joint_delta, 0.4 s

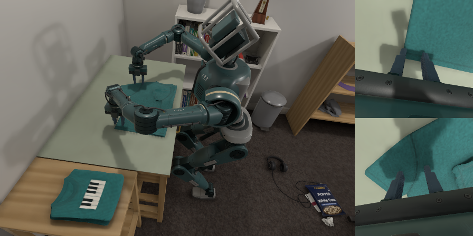R joints 102 38 -112 88 -79 76 -51, 516 -209 50, -1 0 -100, -99 -12 0, 42. L joints 96 30 -107 82 97 -77 -39, 530 156 34, 1 1 -100, -100 0 -1, 31. Torso joints 228. Base. Camera 204 852 826, 2 -71 -71, -99 -12 9

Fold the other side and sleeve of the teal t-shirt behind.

R447388521275523512446500 L500500500500500500500500 B500500500
